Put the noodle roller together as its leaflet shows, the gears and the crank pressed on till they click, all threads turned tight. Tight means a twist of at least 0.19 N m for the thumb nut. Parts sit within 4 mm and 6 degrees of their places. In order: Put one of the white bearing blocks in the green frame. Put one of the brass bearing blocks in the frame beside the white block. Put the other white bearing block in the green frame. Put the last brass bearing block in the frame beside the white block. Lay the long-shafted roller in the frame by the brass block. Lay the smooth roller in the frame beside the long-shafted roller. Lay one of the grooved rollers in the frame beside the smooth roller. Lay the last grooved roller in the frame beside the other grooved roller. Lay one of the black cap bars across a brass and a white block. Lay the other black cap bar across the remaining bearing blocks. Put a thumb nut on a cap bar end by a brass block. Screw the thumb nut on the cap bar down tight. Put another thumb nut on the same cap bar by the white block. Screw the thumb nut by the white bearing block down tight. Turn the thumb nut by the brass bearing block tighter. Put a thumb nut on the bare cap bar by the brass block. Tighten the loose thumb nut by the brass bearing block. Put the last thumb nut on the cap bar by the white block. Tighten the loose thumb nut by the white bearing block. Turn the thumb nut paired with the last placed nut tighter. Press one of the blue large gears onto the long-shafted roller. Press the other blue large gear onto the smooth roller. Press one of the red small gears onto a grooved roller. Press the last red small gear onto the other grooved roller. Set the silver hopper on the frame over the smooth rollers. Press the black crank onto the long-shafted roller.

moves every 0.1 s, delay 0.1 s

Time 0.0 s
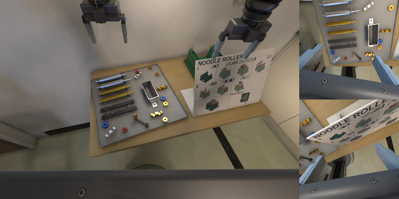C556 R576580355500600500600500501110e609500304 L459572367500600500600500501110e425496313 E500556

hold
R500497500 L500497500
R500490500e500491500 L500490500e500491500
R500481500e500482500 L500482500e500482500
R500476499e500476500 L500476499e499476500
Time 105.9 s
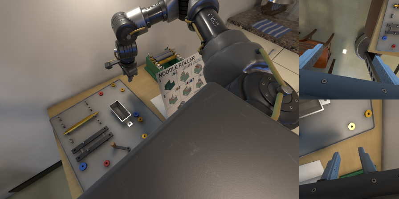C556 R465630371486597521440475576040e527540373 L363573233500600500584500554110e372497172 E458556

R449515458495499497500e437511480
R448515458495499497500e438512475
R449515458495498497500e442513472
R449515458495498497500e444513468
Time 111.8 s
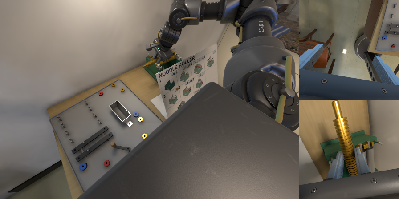C556 R510624404476591533447459574024e583544366 L363573233500600500584500554110e372497172 E458556

R545513531504501503500
R534519524504501502500
R519522514
R507520506
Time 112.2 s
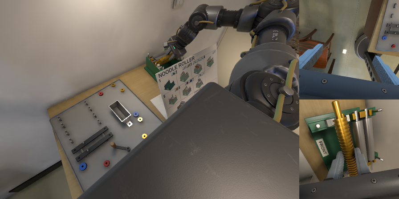C556 R528629418473588538450453573024e596549359 L363573233500600500584500554110e371497172 E458556

R499511500
R498502499500500501500
R499498498
hold
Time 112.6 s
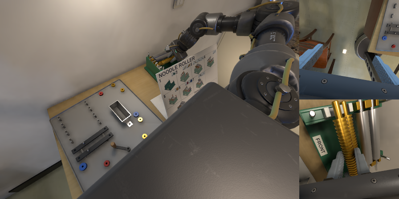C556 R531635420473588539450452572024e597551359 L363573233500600500584500554110e372497172 E458556

hold
hold
hold
R500498499501500500500
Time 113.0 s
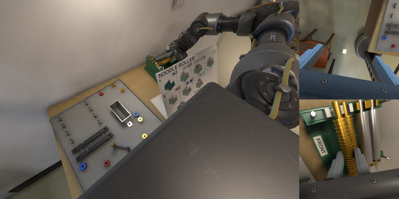C556 R531635419472588539450452573024e597551359 L363573233500600500584500554110e372497172 E458556

hold
R501499498
R500499497501501500500
R500501498
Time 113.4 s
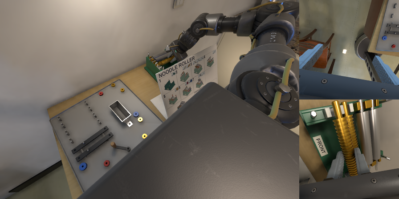C556 R531635419472588540450452572024e597551358 L363573233500600500584500554110e372497172 E458556

R500502499
R500503499
R500503499
R500503499
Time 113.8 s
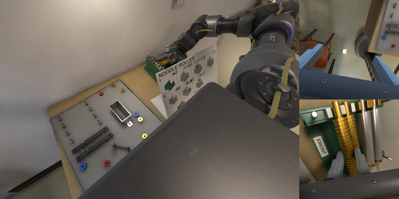C556 R531637419473587540451451572024e597552359 L363573233500600500584500554110e372497172 E458556

R501503499
R500503499
R500502499
R500502499
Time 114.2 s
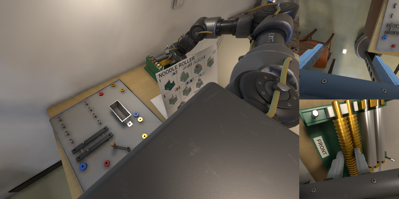C556 R531639419473587540451451572024e596552359 L363573233500600500584500554110e372497172 E458556

R500501499
R500501499
R500500499
hold
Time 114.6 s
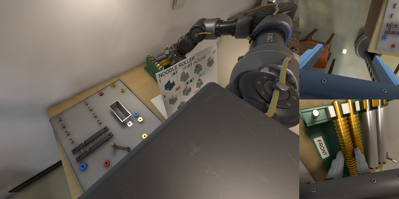C556 R531640419473587540451451572024e596552359 L363573233500600500584500554110e372497172 E458556

hold
R500500500500500500513
hold
hold
hold
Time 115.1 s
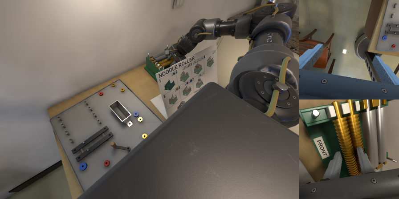C556 R530640419473587541451451572037e596553360 L363573233500600500584500554110e372498172 E458556

hold
hold
hold
hold
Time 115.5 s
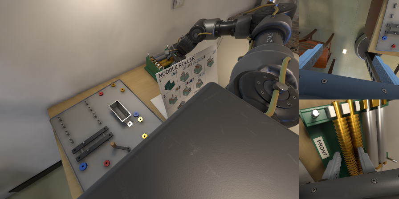C556 R531640419473587540451451572037e596552359 L363573233500600500584500554110e372497172 E458556

R502491497
R501481494
R495469487
R485463479498499499500
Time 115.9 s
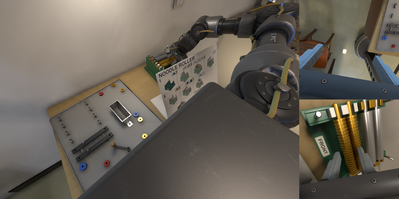C556 R531636417473587541451451572037e598552358 L363573233500600500584500554110e372497172 E458556

R472465469497499497500
R459474462496499496500e474483516
R451486458495499496500e461481523
R448495457495498495500e450481526
